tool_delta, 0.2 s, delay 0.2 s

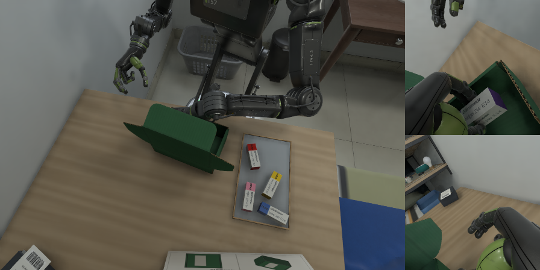R -223 617 506, 34 47 -81, -92 1 -38, 57, tips 15 11 124, 23 82 126, 6 83 125, -10 41 66, -22 39 60. L -79 711 389, -15 98 -14, 95 10 -30, 27, tips 15 -25 124, 23 -67 126, 7 -67 125, -10 -42 56, -22 -42 51. Base. Camera 798, 2 89 46, 100 -2 0

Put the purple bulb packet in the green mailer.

R500499500500500500499t500500501i500500500m500500500l500500500 L506506556500500500485t501488497i500506499m500506498r500500500l500500500 B500500500
